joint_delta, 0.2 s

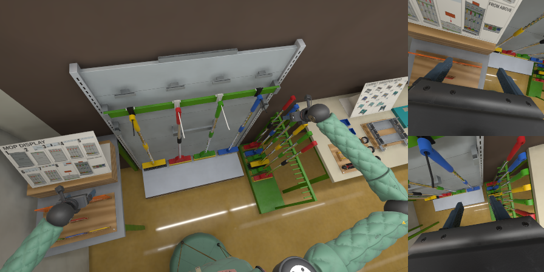R joints 72 86 -67 109 79 -71 26, 714 -632 427, 44 -2 -90, -5 -100 0, 60. L joints 76 90 -90 128 60 -55 44, 622 502 291, 51 -2 -86, -5 -100 0, 102. Torso joints 859. Base. Camera 339 67 1355, 37 -20 -91, -28 -95 9

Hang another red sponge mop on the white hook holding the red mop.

R476555492511524539463500 L500499500499500500500501 B500500500
